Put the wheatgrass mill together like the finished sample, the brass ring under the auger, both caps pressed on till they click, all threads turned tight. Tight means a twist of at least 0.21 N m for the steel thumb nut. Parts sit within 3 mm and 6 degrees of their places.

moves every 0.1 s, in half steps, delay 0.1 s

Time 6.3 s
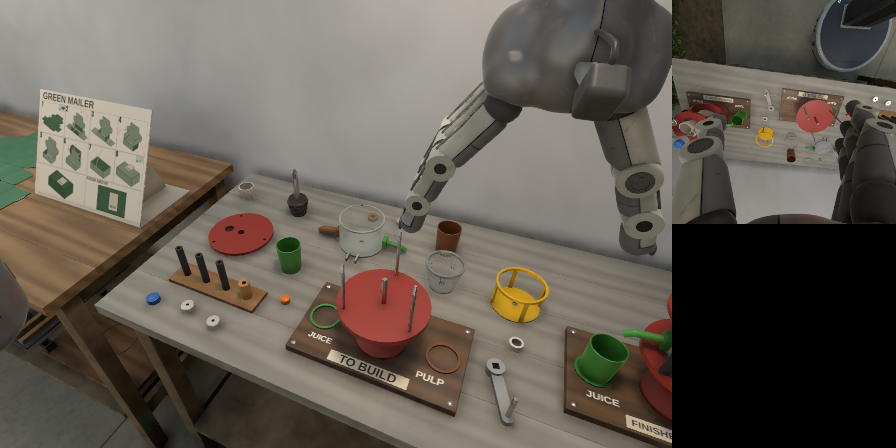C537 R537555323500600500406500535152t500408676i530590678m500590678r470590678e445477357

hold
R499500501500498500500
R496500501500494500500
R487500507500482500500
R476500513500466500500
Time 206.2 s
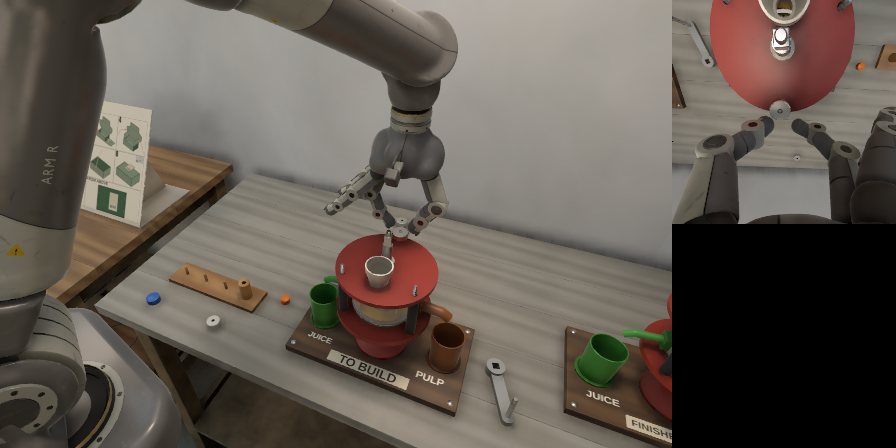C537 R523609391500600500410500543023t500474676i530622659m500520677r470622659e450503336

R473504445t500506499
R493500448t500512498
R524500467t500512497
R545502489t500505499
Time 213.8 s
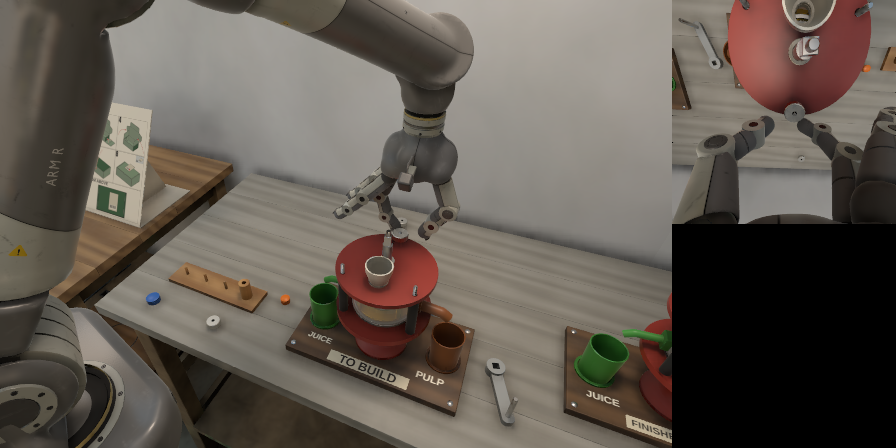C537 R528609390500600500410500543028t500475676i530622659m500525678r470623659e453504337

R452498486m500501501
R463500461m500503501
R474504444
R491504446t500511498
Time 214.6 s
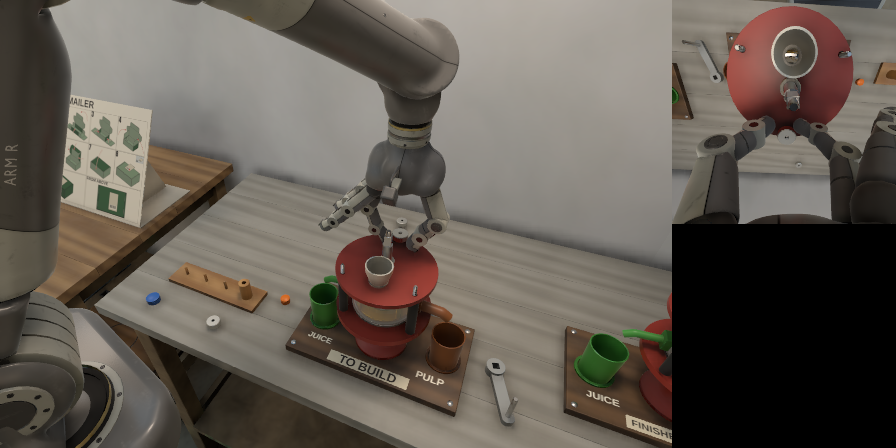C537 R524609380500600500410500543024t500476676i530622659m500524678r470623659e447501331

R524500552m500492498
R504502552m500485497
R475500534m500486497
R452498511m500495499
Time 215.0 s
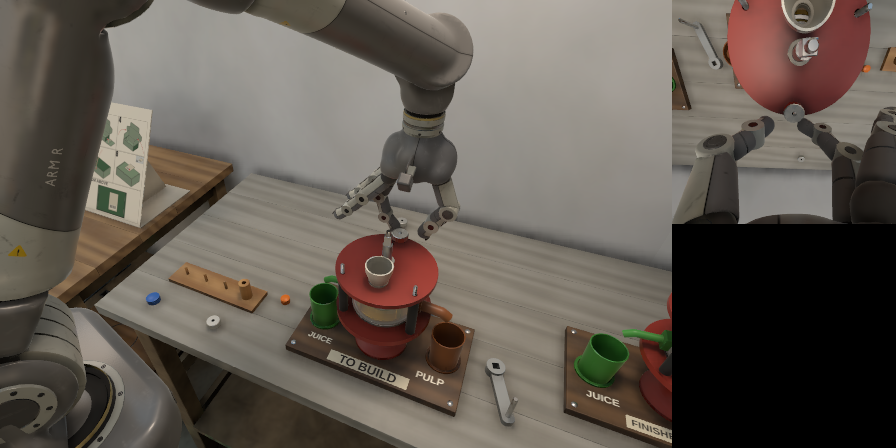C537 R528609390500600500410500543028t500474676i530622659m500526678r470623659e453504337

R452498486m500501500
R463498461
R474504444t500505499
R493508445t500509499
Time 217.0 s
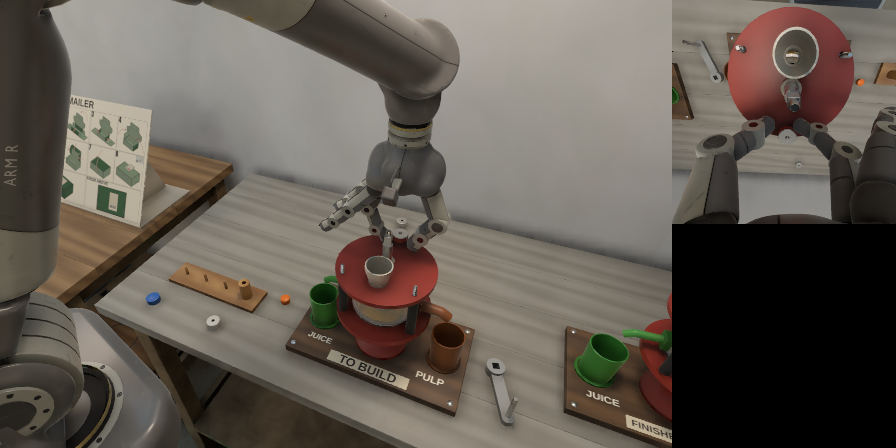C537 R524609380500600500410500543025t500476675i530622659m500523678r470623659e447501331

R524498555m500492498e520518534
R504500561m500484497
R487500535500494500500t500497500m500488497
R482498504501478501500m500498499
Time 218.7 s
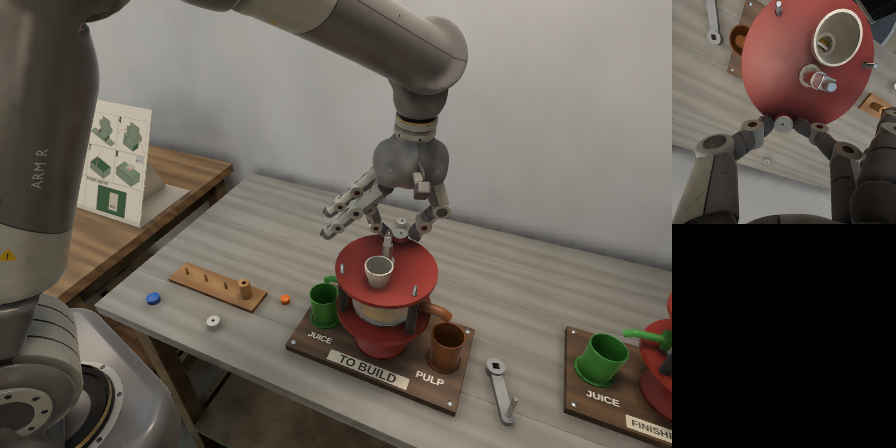C537 R523610386496600501400496504025t500474676i530624658m500523678r470623659e451503333

Rt500508497i500498502m500488496r500500499
Rt500517493i500493506m500475489r500497502
Rt500523490m500467484r500494505
Ri500492506r500494505
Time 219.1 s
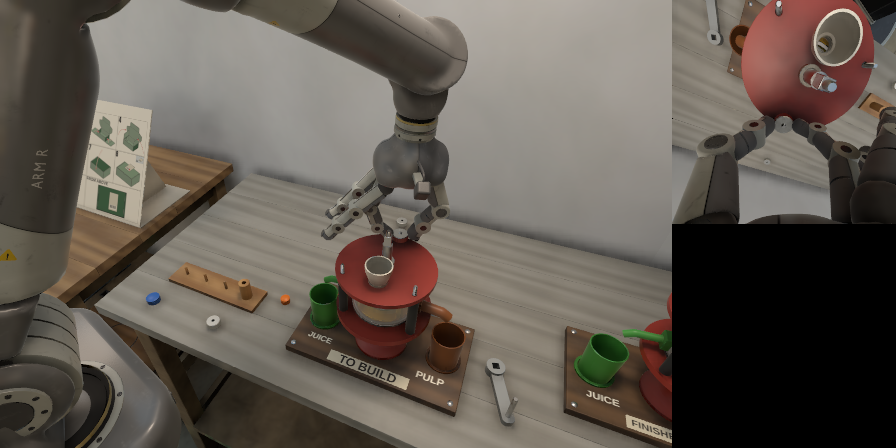C537 R523610386496600501400496504022t500476676i530620661m500521677r470617664e451503333

R500498500500506500500t500522491i500492506m500468485r500495503
R500498500500518500500i500492506r500496503
R499500499500526500500i500492505r500496502
R500500500500528500500i500492505r500494504
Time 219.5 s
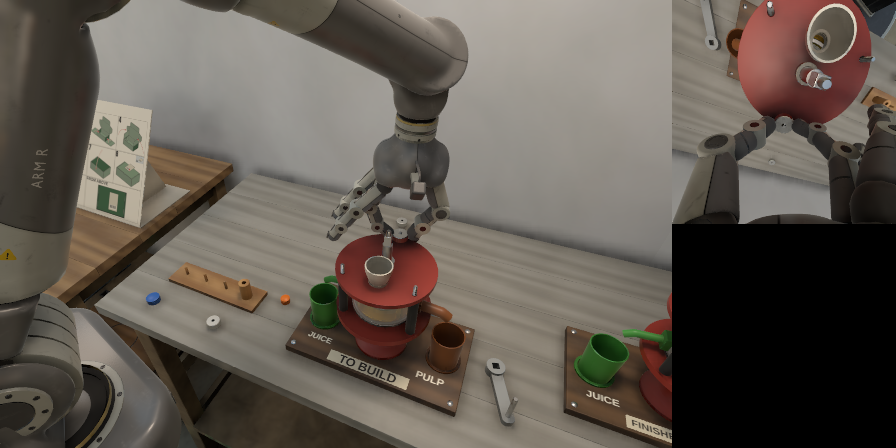C537 R523610386496600501401496516021t500477675i530610668m500521677r470610669e451503333

R499502501500528500500i500492505r500496503
R499504501500528500500i500492505r500495503
R499504499500528500500i500493504r500498501
R499504499499530501500i500496502r500500499
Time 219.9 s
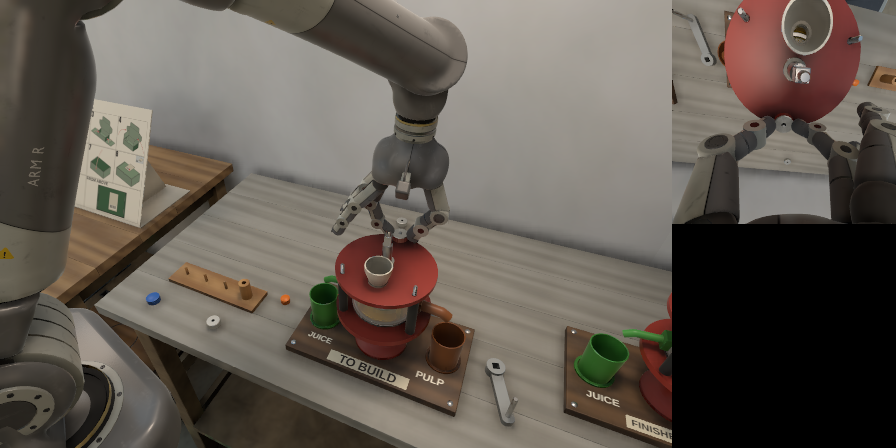C537 R523610386497600502406496534020t500477675i530601674m500520677r470604673e450502334

R500504500499526501500i500498501r500499500
R500504500500518500500i500498501r500497502
R499504499500512500500r500494503
R499504499500510500500
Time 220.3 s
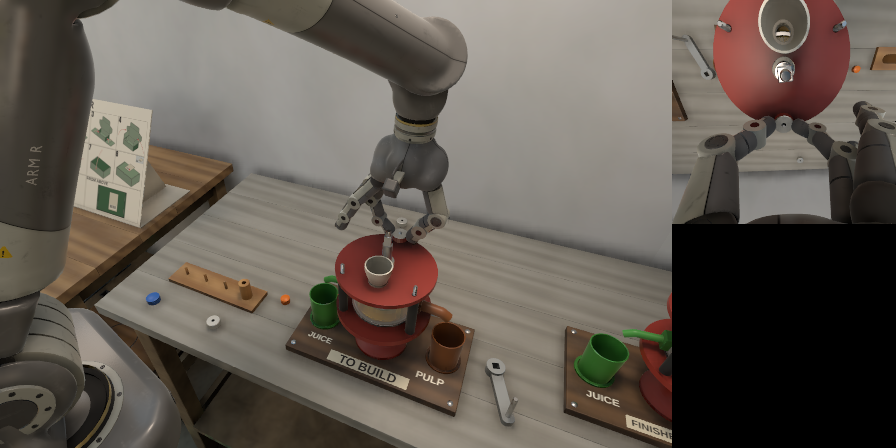C537 R523609386497600502413496549020t500477675i530598675m500520677r470603673e450502334

R500504500500510500500i500499500r500498501
R500504500500512500500r500498501
R500504500499512501500
R500504500499510501500i500498501
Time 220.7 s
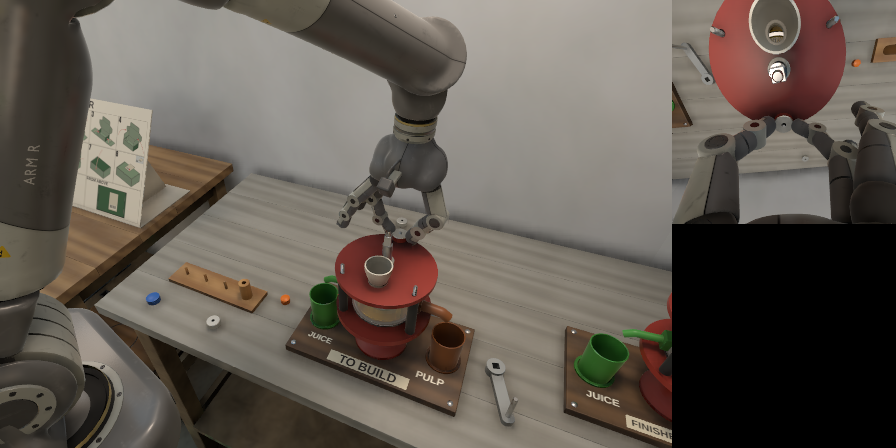C537 R523609386497600502417496556020t500477675i530597676m500520677r470598675e449502334

R500504500500510500500
R500504500500512500500
R500504500500512500500
R500504500500510500500
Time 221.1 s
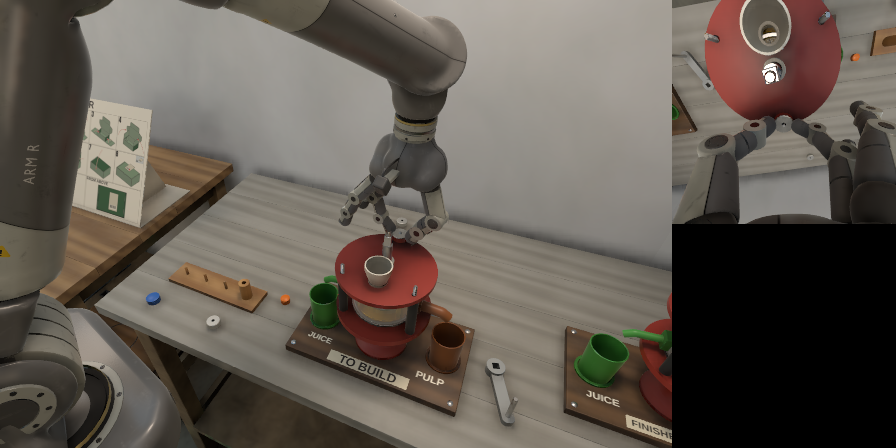C537 R524609386497600502421496562020t500477675i530595677m500520677r470597676e449502334

R499502501500514500500
R499502501500524500500
R500504500500530500500
R500500500500494500500
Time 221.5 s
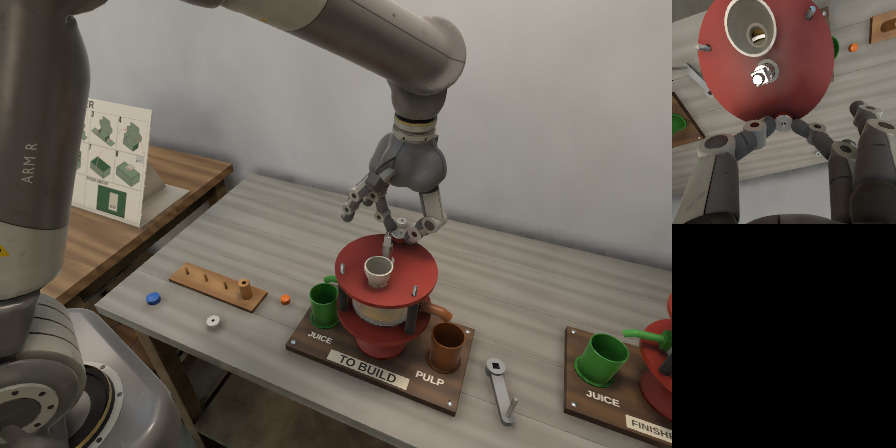C537 R524609386498600503431496573018t500477675i530595677m500518676r470597676e448502335

Rt500519493m500475490r500499500
Rt500509497i500502499m500481492r500500499
Rt500509497i500503498m500479491r500501499
R499510496499500501500t500510496m500478490r500502499
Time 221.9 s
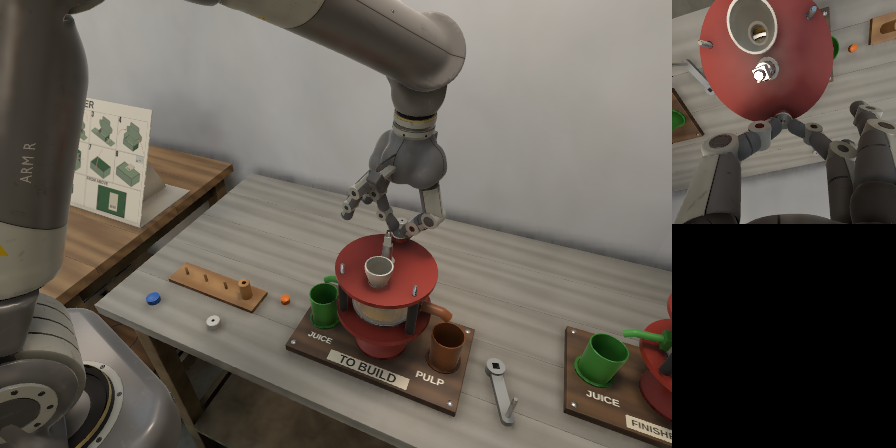C537 R524608386498600503426496567007t500485672i530595676m500515676r470596676e448502334

R500500500500500500500
Rt500511495m500476488
Rt500512494i500499500m500476487r500499500
Rt500513494i500498501m500475487r500498501
Rr500498501
R500504497t500509496i500505498m500481490r500504498
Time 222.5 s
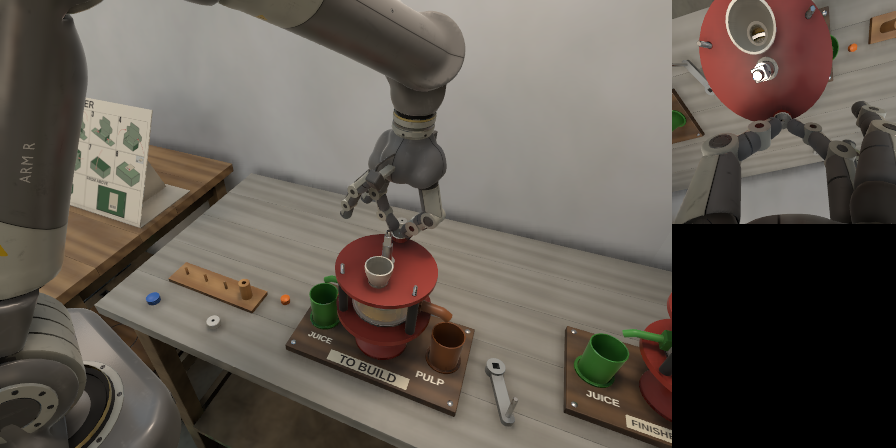C537 R523608386498600503426497567006t500485673i530596675m500514676r470597675e448502334

R500508494t500497500i500515492m500497497r500516491
R500508494499500501500t500488503i500525484m500510502r500526483
Rt500485504i500522485m500513503r500520487
Rt500482504m500515503r500513490
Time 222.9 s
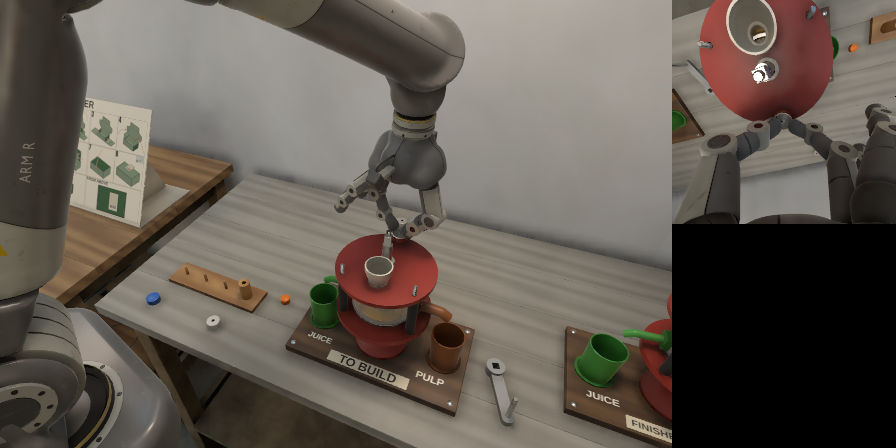C537 R523608386498600503426497567016t500482672i530619662m500521677r470619662e448502334

Rt500482504i500506495m500508501r500506495
Rt500490502m500502500
Rt500499501r500504497
Rt500503500
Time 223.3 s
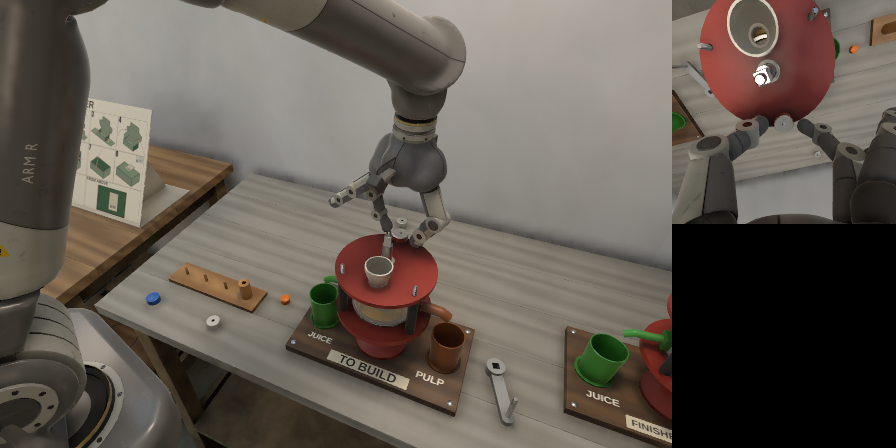C537 R523609386498600503426497567039t500466677i530625657m500528678r470624658e448502334

R500496500r500501499
Rt500503499
hold
hold
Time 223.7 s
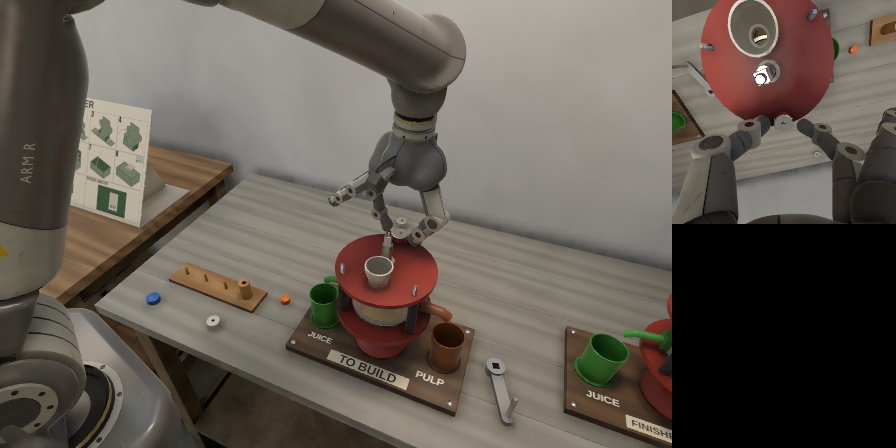C537 R523608386498600503426497567036t500469676i530625657m500528678r470625657e448502334

R501500501500496500500t500501500m500499500
R500500500500492500500t500503500i500499501m500495499r500498501
R500502500500484500500t500499500i500500499m500499500r500499500
R500504500499478501500t500500501r500501499
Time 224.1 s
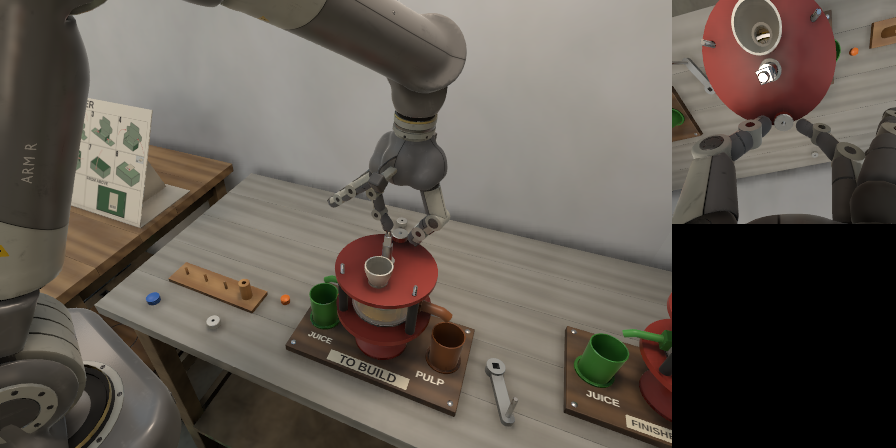C537 R523608386498600503423497564031t500471676i530625657m500526678r470623658e448502334

R500504500499476501500t500499500i500501499
R500504500500476500500i500503497
R500504500500474500500i500503497
R500504500500474500500i500504496
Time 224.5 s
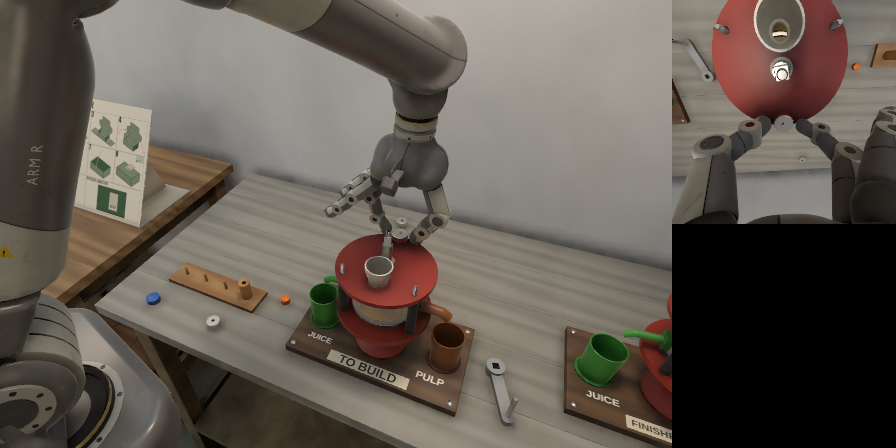C537 R523609386497600501411497546033t500470676i530621660m500527678r470625656e450502334

R500504500500476500500i500503497
R499504501499476501500
R499504501500482503500
R501504501501490501500t500501500i500503497
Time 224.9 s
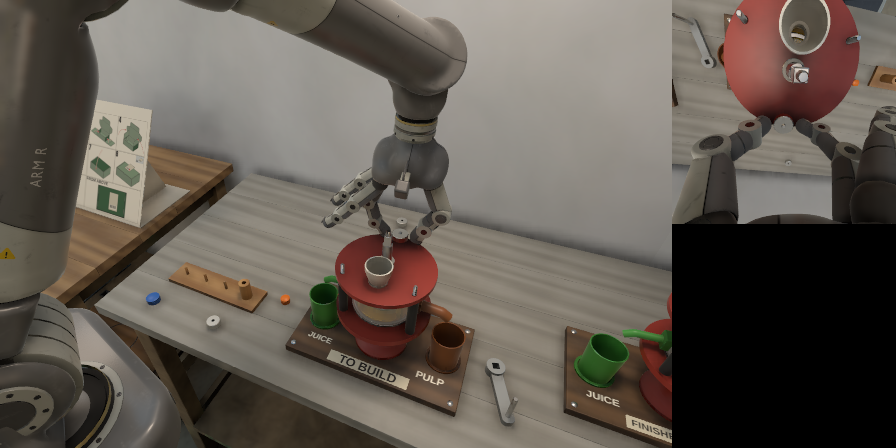C537 R523610386496600500405496530033t500471675i530620661m500527678r470625656e451503334

R500504500
Rt500500501i500503497
Ri500503497
Rt500503501i500506494m500496500
Rt500504500m500495500
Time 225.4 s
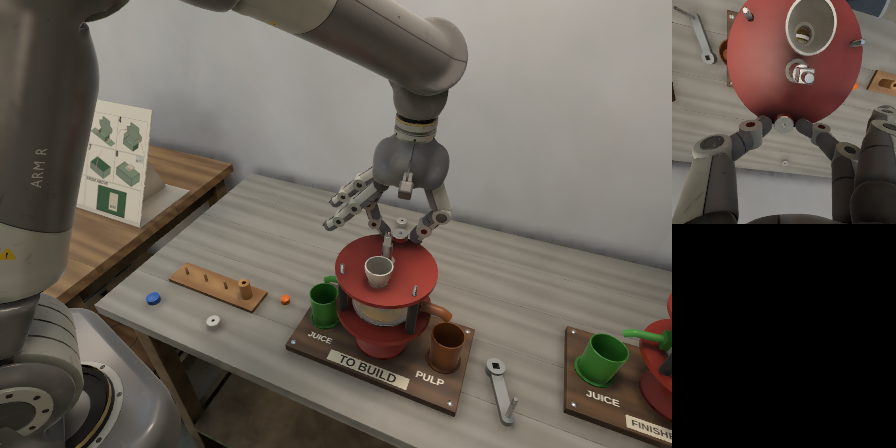C537 R524610386496600501404496528032t500471676i530618663m500527678r470625656e451503334

Rt500505500m500495500
Rt500505500m500499500
Rt500505500m500501500
Rt500504499i500505495m500492498r500499501
Rt500512495i500502498m500479492r500493506
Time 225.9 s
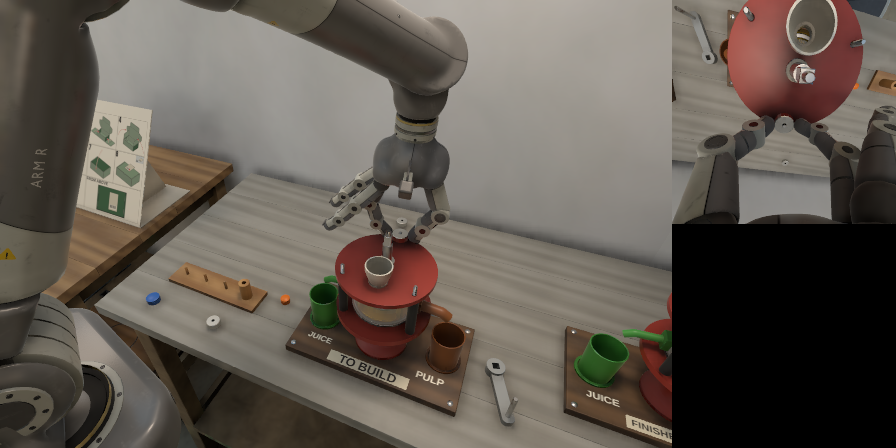C537 R524610386497600501404496528026t500475676i530619662m500524678r470625656e451503334

Rt500520491i500499501m500467485
Rt500522491i500495504m500466484r500492506
Ri500494504r500492506
Ri500494504r500492506
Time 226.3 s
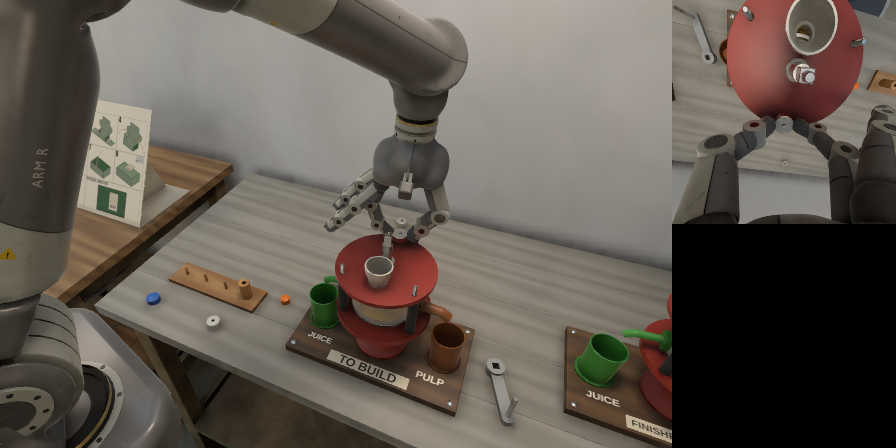C537 R524610386496600501404496528021t500477675i530615665m500521677r470617663e451503334

Ri500494504r500492505
Ri500493505r500492505
Ri500493504r500492505
Ri500497502r500492505
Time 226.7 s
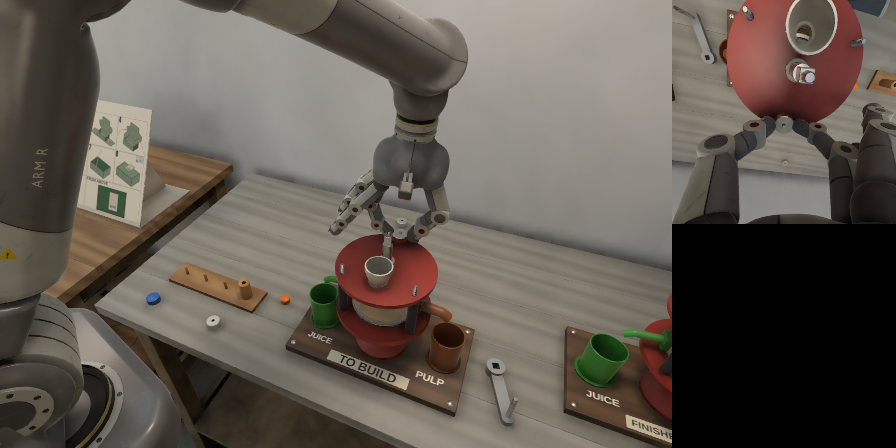C537 R524610386496600501404496528021t500477675i530607671m500521677r470607670e451503334

Rr500492505
Ri500498501r500493504
R499502501500510500500i500499500
R499502501500520500500
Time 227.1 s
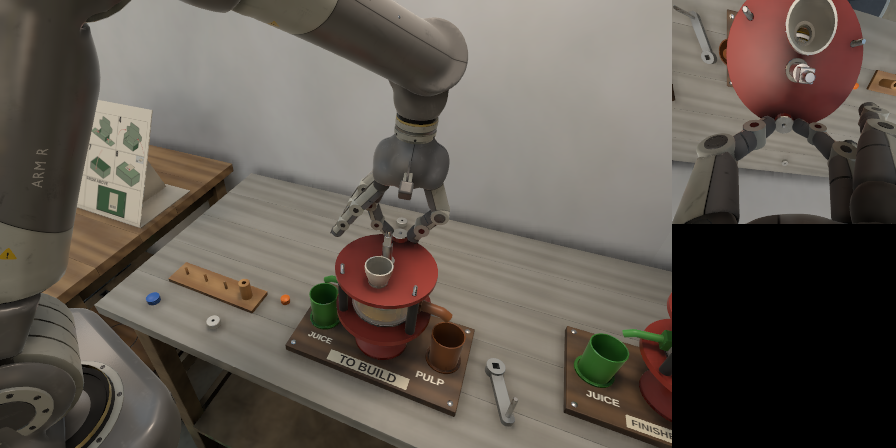C537 R524610386497600501405497531021t500477675i530603673m500521677r470598676e451503334

R499502499500526503500i500498501r500499500
R499502499500526503500i500496502
R500502500500526500500
R499502499500526500500i500497501r500498500
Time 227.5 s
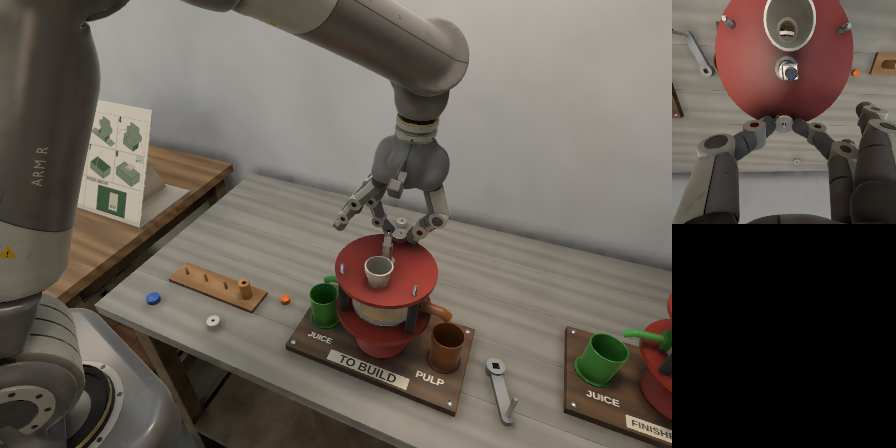C537 R524610386496600501411496546021t500477675i530601674m500521677r470596676e451503334

R499502499500526500500i500497501
R499502499500524500500
R497502500501524501500i500496501
R499502501501526501500
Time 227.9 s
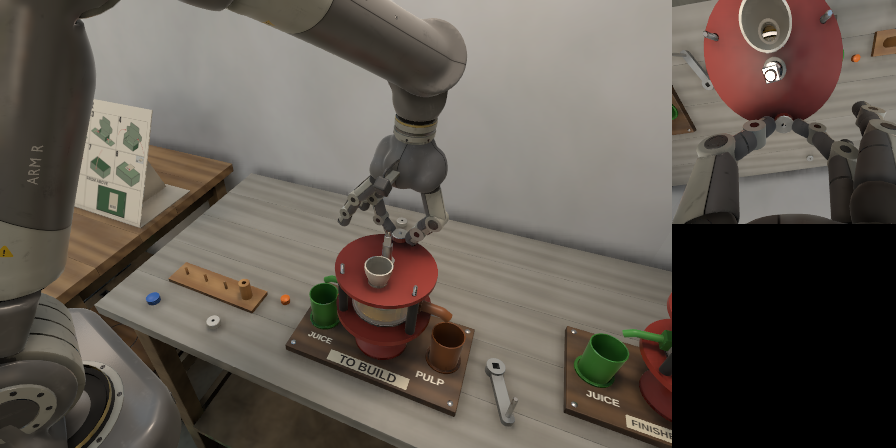C537 R524610386497600502421496561021t500477675i530597675m500521677r470594676e450502334

R499502501499520501500
R499502501499514501500
R499502499500510500500
R497502497500510500500
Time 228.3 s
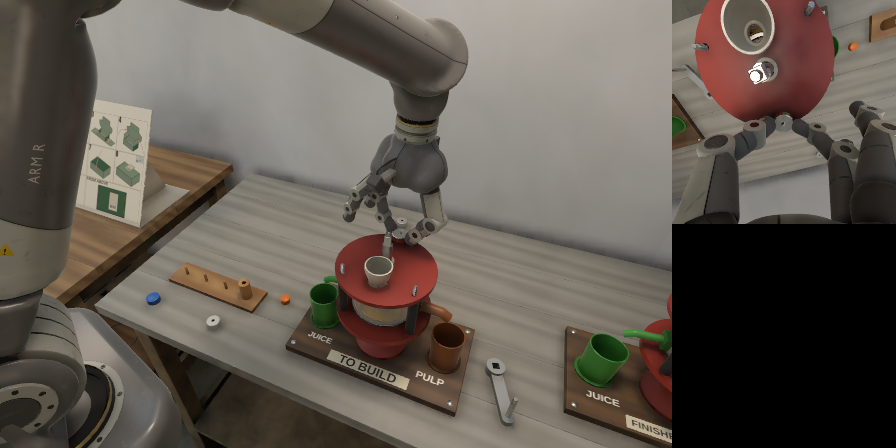C537 R524610386497600502429496570020t500477675i530594676m500521677r470594676e450502335

R496502499500510500500
R496502499501510501500
R494502497501516501500
R494502497499522501500
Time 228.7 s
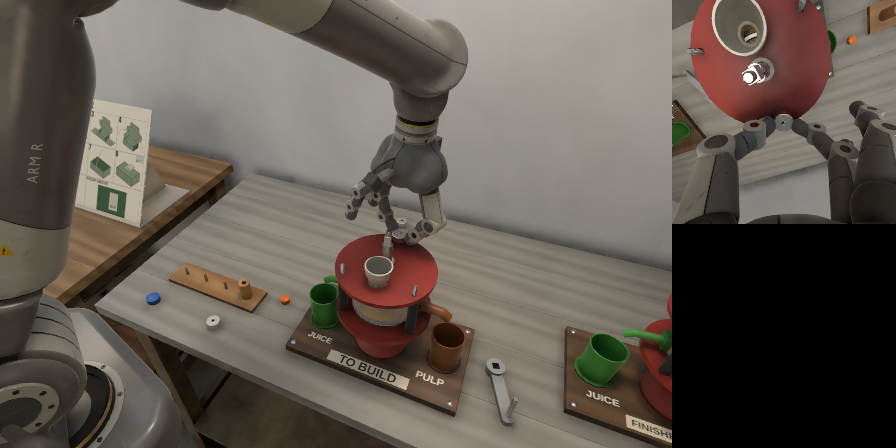C537 R524610386498600503436496576020t500477675i530594676m500520677r470594676e449502335

R494502497499516501500
hold
hold
hold
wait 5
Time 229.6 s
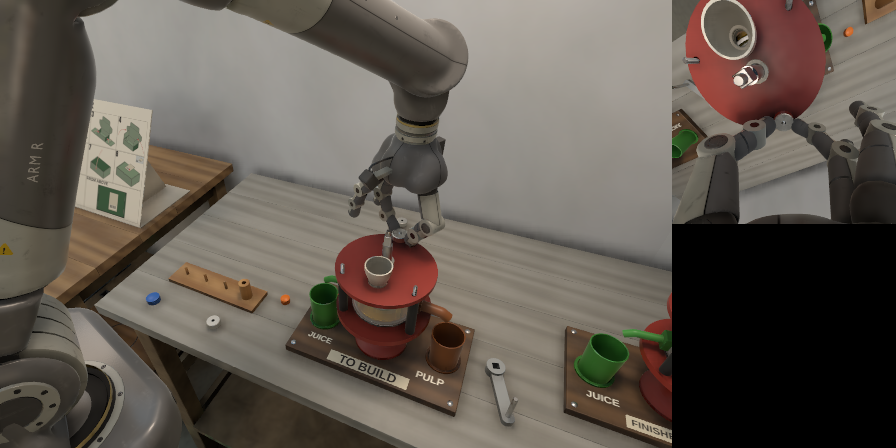C537 R524610386498600503440496580020t500477675i530594676m500520677r470594676e449502335

hold
hold
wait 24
R494502497501510501500
R494502497501520501500
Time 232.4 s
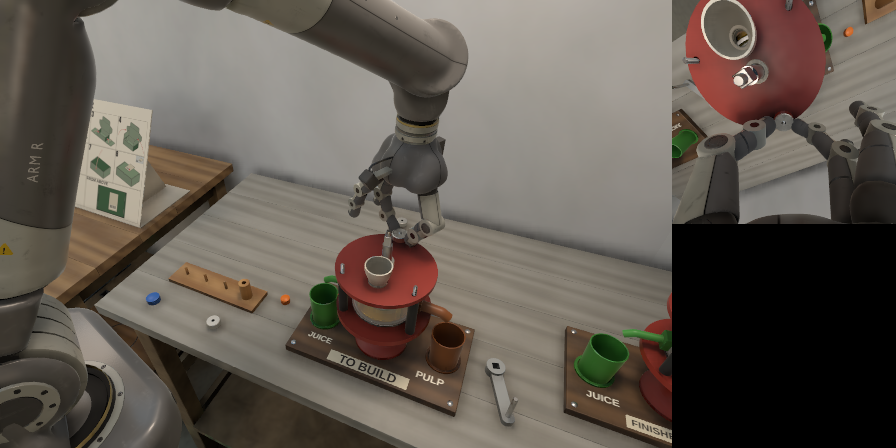C537 R524610386498600503440496580020t500477675i530594676m500520677r470594676e449502335

R492502497499522501500
R492502497499522501500
R493502499500524500500
R494502500500522500500
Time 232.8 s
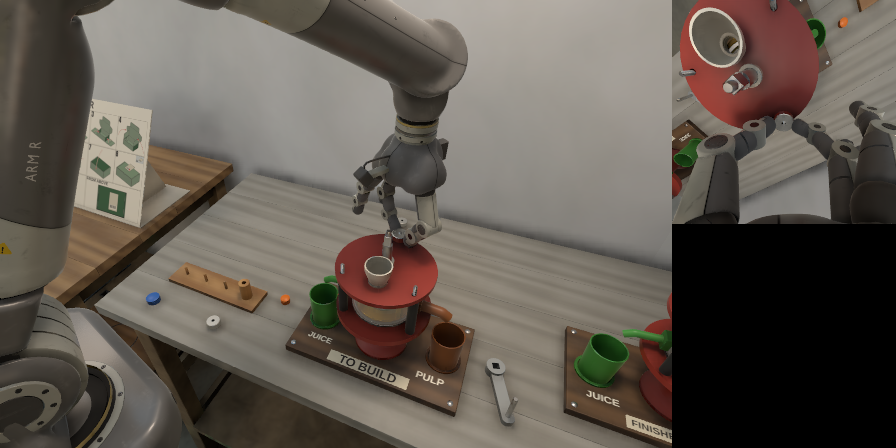C537 R524610386498600503454496589020t500477675i530594676m500520677r470594676e448502335

R497502500500514503500
hold
R496502499500502500500
hold
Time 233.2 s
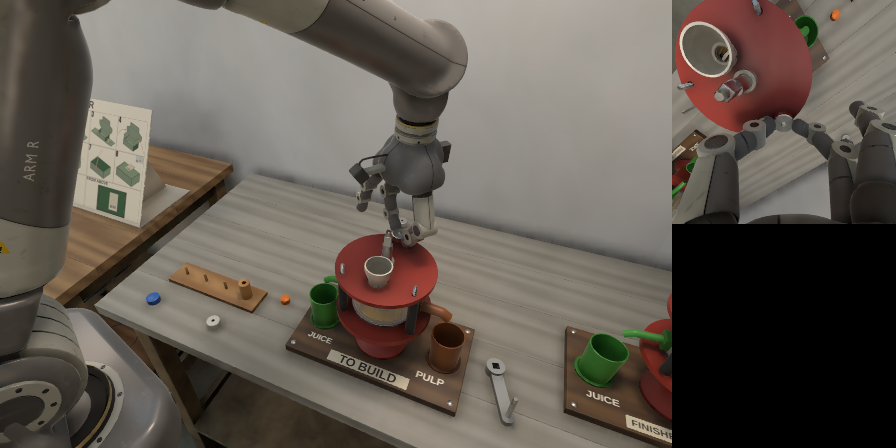C537 R524610386498600503461496592020t500477675i530594676m500520677r470594676e448502336

hold
hold
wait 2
R500500500500500500500
hold
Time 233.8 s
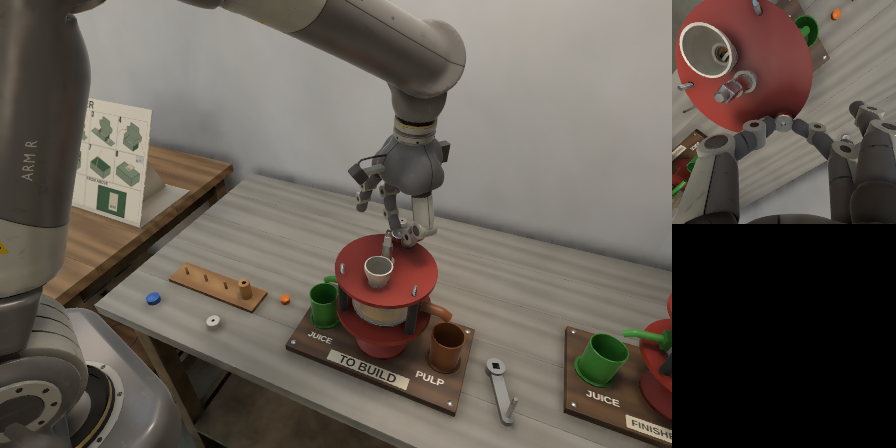C537 R524610386498600503461496592020t500477675i530594676m500520677r470594676e448502336

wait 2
Rt500518493m500472488
R497500500t500508497m500488496
R497502500501502501500t500499500m500501500
Rt500498500m500502500
R497502500500502500500t500497500m500502500
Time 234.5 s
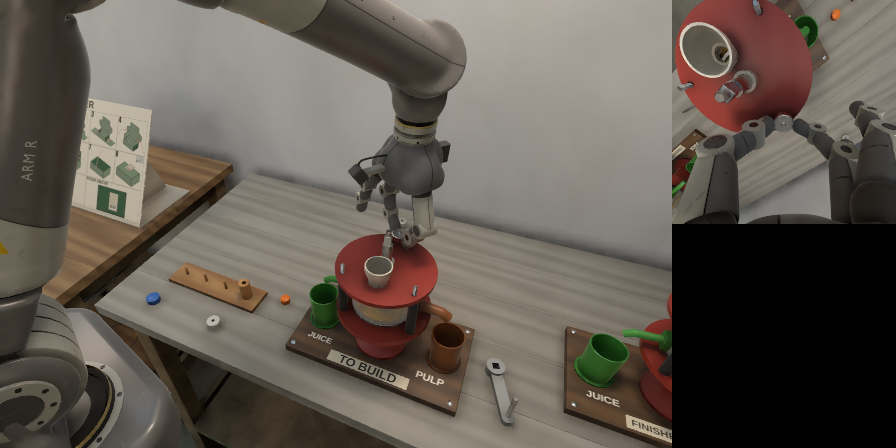C537 R524610386498600504461496592024t500475675i530594676m500522678r470594676e448502336

Rt500496500m500503500
Ri500502499m500503500r500502499
Rt500497500
hold
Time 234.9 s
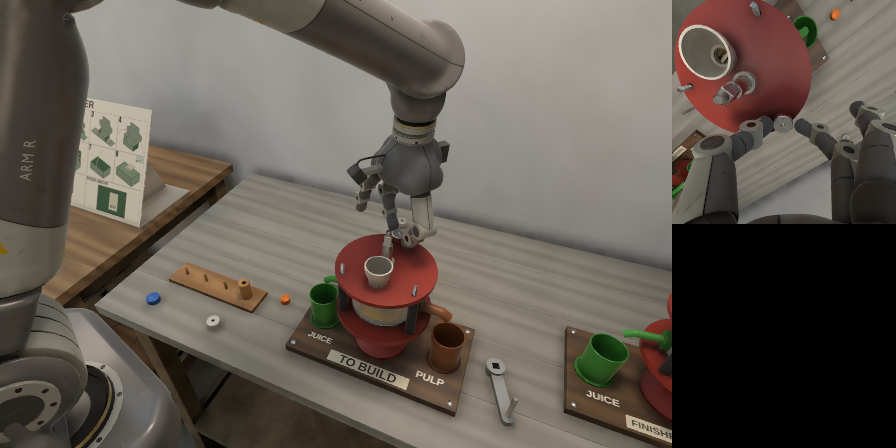C537 R524610386498600504462496592030t500473675i530595675m500526678r470595675e448502335

R500500500t500497501
R500498500
R500496500t500497501
hold
Rt500501500i500512494m500501500r500512494
Rt500501500i500516491r500516491
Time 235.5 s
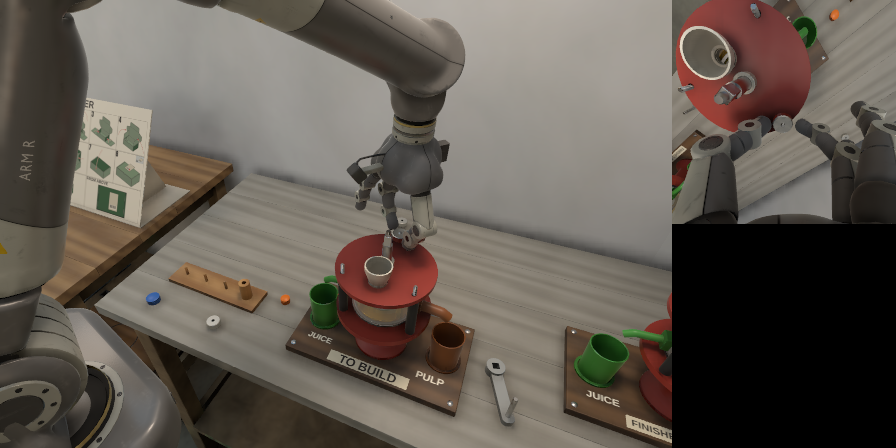C537 R523610386498600504462496592033t500470676i530596675m500526678r470596675e448502335

Ri500526483r500526483
R500500500500490500500i500516489r500516489
R500500500500476500500i500510493r500510493
R500500500500468500500i500505496r500505496
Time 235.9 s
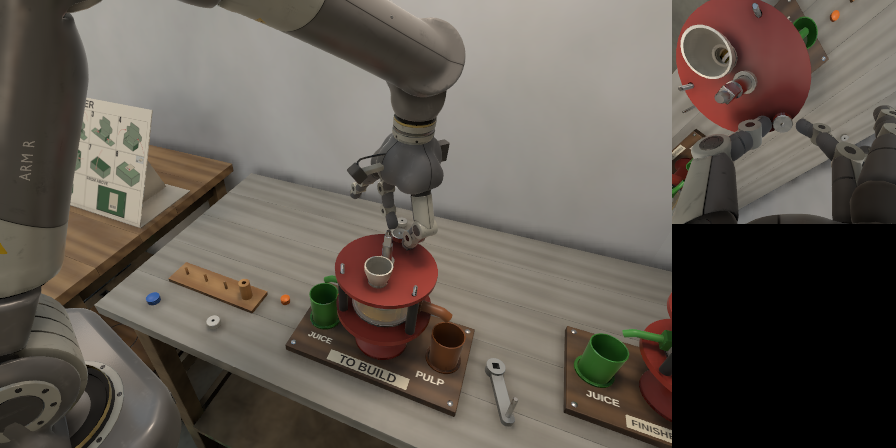C537 R523609386498600504459496591033t500471676i530619661m500527678r470620661e448502335

R500500500500466500500
R500500500500466500500
R500500500500468500500
R500500500500468500500
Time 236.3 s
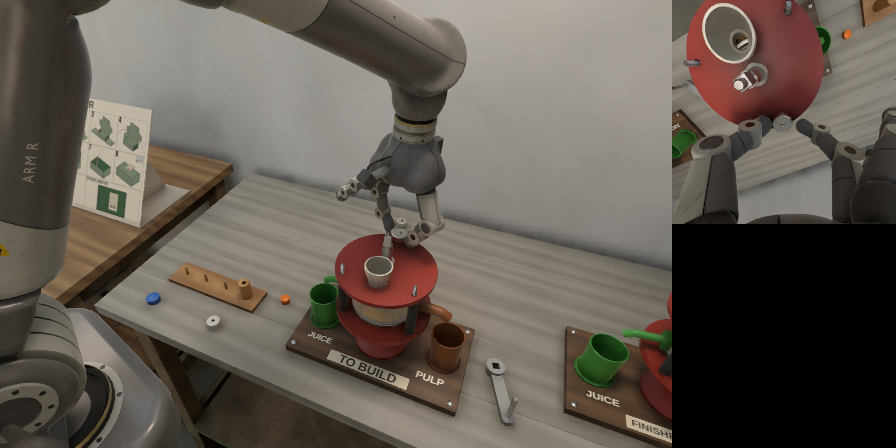C537 R523609386497600503437496578033t500471676i530624657m500527678r470624657e449502335

R500500500500468500500
R500500500499468501500
R500500500499466501500
R500502500500466500500
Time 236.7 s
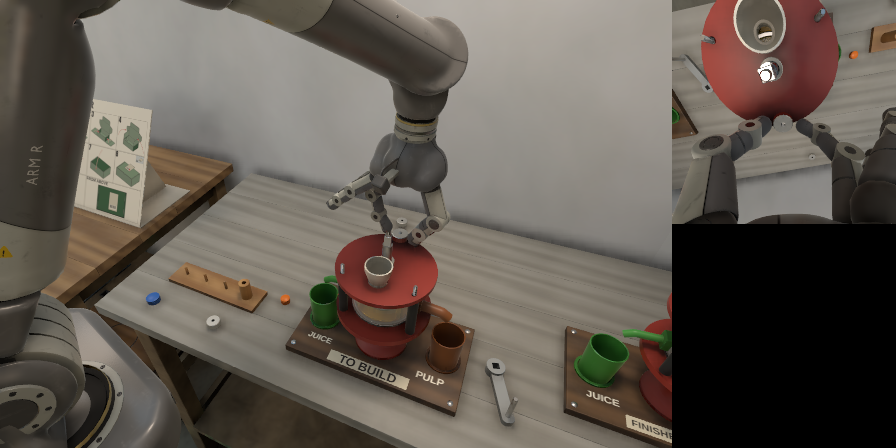C537 R523609386496600502418496557033t500471676i530624657m500527678r470624657e450503334

R500500500501468499500
R500502500500468500500
R501504499500468500500
R501504499500480500500
